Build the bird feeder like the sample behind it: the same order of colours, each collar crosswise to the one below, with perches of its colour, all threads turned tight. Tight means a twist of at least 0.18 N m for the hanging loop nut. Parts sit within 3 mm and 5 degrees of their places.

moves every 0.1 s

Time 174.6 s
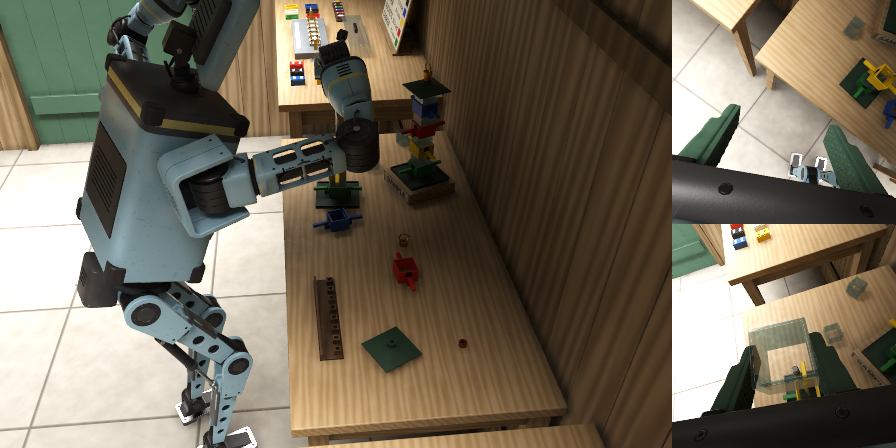C538 R497708675500564577600500500048e509694559 L415696718538590522550500413080e337694726

R500500499
R500502499
R501511500
R503522501
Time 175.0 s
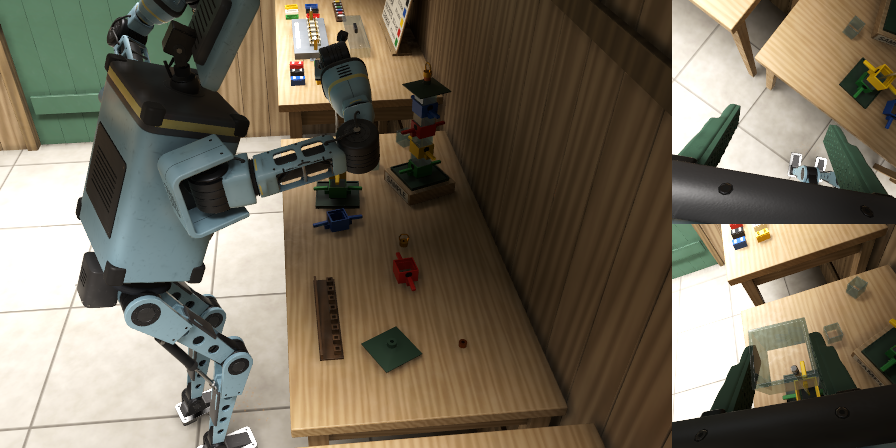C538 R497710675500564577600500500048e509695559 L415696718538590522550500413080e337694726

R503536501500501500500
R502547501
R500554500
R500554500
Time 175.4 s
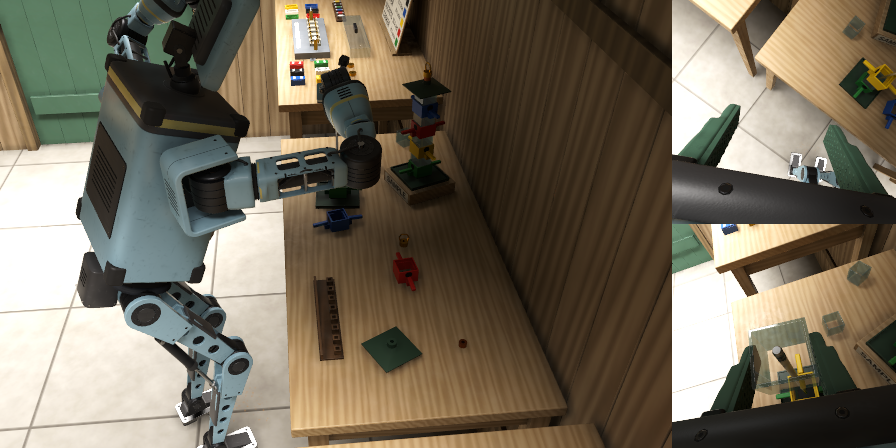C538 R498730675501564577600500499048e510705558 L415696718538590522550500413080e337694726

R500554500e500527497
R501554500e499526498
R501553500e497528499
R501551500e496528499
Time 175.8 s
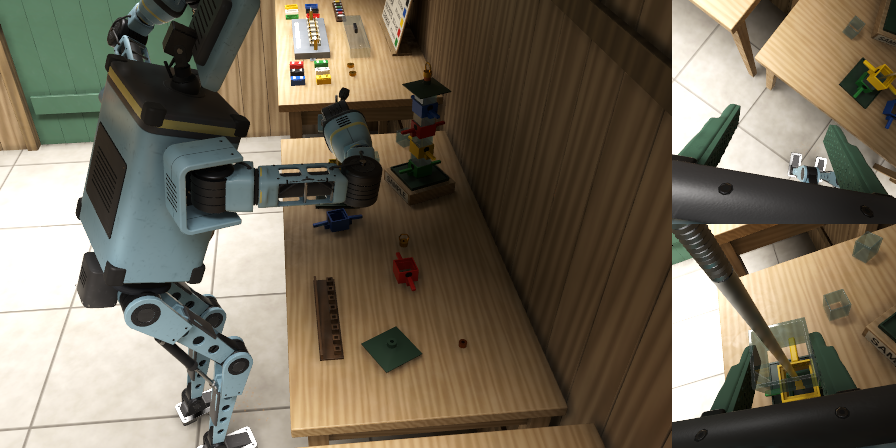C538 R498754675500564576600500500048e510718557 L415695718538590522550500413080e337694726

R500540500e496522500
R500529500
R501513500
hold
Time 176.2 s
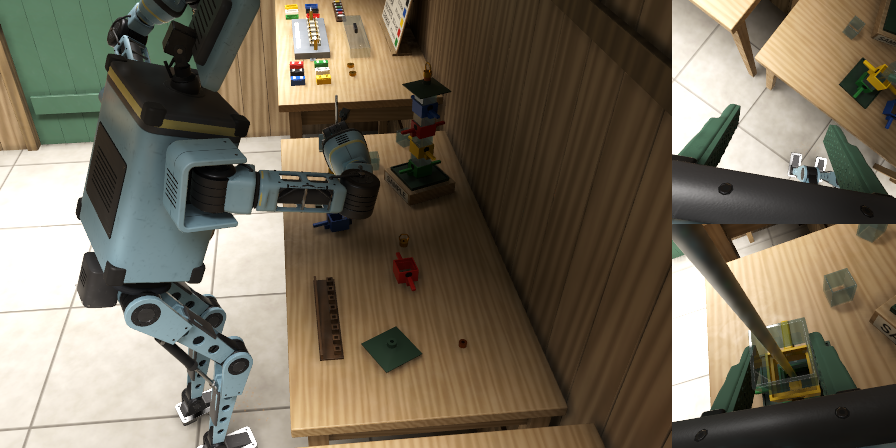C538 R498767675500564577600500500048e508725557 L415696718538590522550500413080e337694726

R500500500
hold
R499501500
R499507500500501500500
R498513499
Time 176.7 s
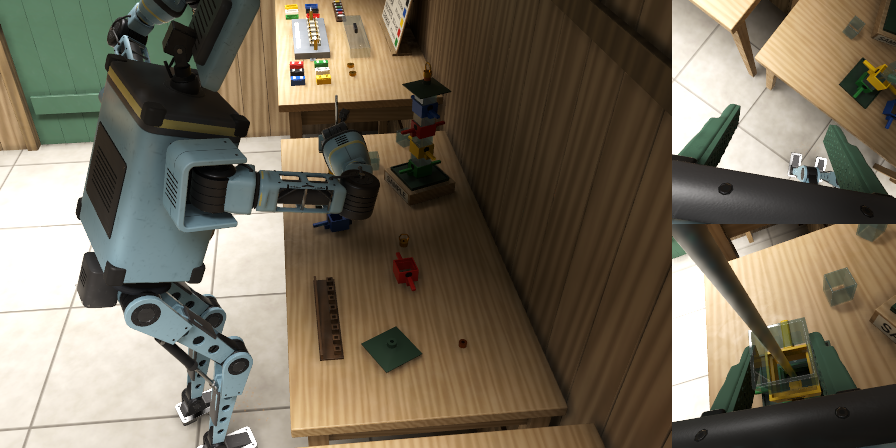C538 R498768675501564577600500499048e508726557 L415696718538590522550500413080e337694726

R498513499
R500510500
R500510501
R500510501
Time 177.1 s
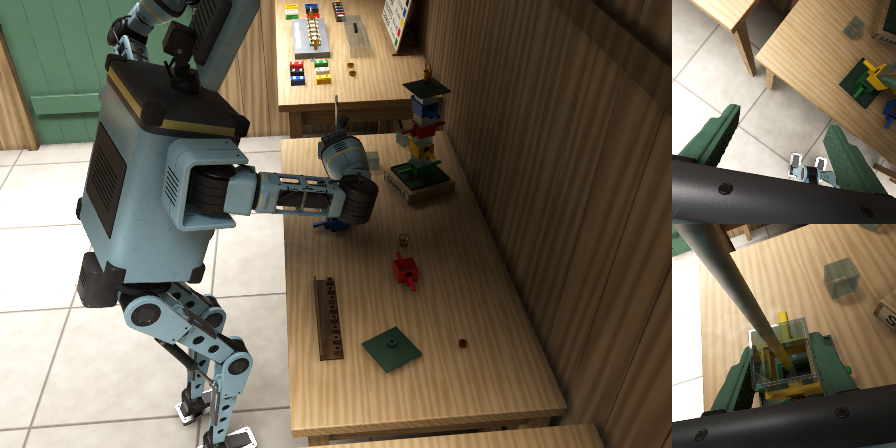C538 R497773675501564577600500499048e507730557 L415696718538590522550500413080e337694726

hold
R500501500
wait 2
R500500499
R500499498500500500525
